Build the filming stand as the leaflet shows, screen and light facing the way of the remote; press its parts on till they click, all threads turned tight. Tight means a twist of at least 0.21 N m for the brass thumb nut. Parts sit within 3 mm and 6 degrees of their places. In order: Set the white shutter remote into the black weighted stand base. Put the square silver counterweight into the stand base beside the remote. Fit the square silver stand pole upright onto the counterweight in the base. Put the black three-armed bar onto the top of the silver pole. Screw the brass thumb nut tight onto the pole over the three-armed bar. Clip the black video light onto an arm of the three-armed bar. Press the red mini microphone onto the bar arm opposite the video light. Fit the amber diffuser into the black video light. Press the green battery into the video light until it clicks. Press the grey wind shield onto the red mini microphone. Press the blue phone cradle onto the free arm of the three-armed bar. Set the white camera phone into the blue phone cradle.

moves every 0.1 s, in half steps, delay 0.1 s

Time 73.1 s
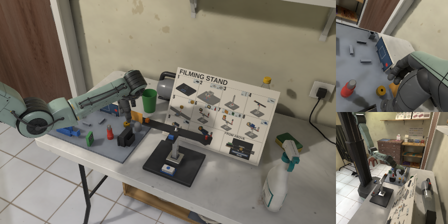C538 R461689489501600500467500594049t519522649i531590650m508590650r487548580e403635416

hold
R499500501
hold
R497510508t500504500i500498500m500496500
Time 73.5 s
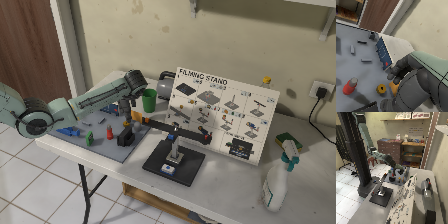C538 R461689489500600500466500594049t519522649i531590650m508590650r487548580e403635416

R490530524t500506500i500496500m500495500
R487548533i500496500m500495500
R489560528500500500500t500502499i500499500m500499499
R493560518t500508499i500497500m500496499r500500498
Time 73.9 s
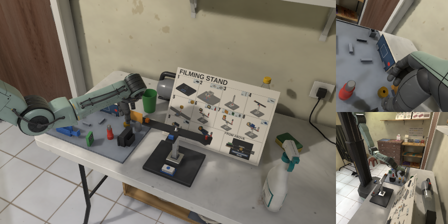C538 R459699495500600499466500594039t520527649i531586650m508585650r487548580e404634420

R497550506t500501500i500498500m500499500r500500499
R500532500t500504500m500497500r500500499
R501514499t500496500m500501500r500500501
Rt500497500m500501500
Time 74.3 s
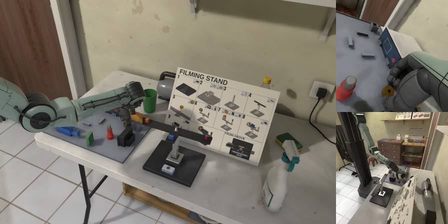C538 R459705496501600501466499594034t520530648i531584650m508583649r487548579e404633420

hold
Rr500500501
R499508496
R500498497499500501500
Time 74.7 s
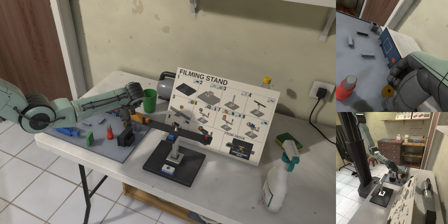C538 R459705496501600501466499594037t519528648i531584650m508584649r487548580e404633420

R500490497500496500500
R499486499503488497500
R497488497504480493500
R499492499507474490500
